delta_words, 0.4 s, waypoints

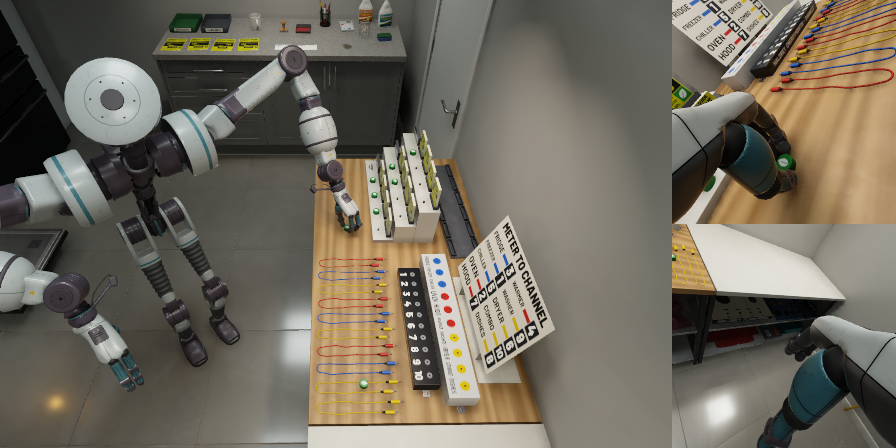R -555 1096 501, 0 100 0, 64 0 -77, 119, tips 21 -14 152, 30 130 154, 6 130 155. L 66 1322 1220, 3 100 -3, -72 4 70, 27, tips 22 -34 153, 29 -82 154, 6 -81 154. Base. Camera 2194, 1 73 68, 100 -1 0

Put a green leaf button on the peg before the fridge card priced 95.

R right 1 down 1 tipaway 0 L down 5 tipaway 0 close 20t500497500i500504500m500505500 B500500500
